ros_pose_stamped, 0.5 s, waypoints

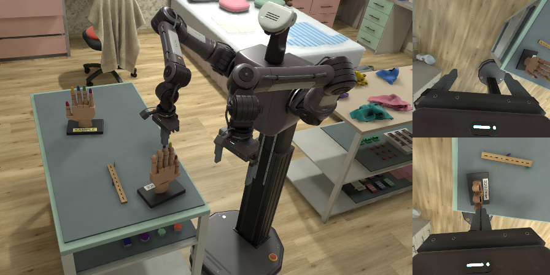R 461 -137 1104, 0 -1 -100, -10 -100 1, 1. L 526 245 1266, 0 0 -100, 0 -100 0, 110. Base. Camera 1215 741 1978, -60 -54 -59, -71 69 10
right_pose: {position: {x: 0.4609, y: -0.1374, z: 1.1042}, orientation: {x: 0.999, y: -0.048, z: 0.001, w: 0.003}}
right_gripper: {position: 0.0012}
left_pose: {position: {x: 0.5263, y: 0.2453, z: 1.2663}, orientation: {x: 1.000, y: 0.000, z: -0.001, w: 0.000}}
left_gripper: {position: 0.1100}
base: {forward: 0.0000, left: 0.0000, turn_left: 0.000}

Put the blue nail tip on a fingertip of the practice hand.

right_pose: {position: {x: 0.4600, y: -0.1381, z: 1.0834}, orientation: {x: 0.999, y: -0.048, z: 0.001, w: 0.002}}
right_gripper: {position: 0.0002}
left_pose: {position: {x: 0.5253, y: 0.2451, z: 1.2667}, orientation: {x: 1.000, y: 0.000, z: -0.001, w: 0.000}}
base: {forward: 0.0001, left: 0.0000, turn_left: 0.000}
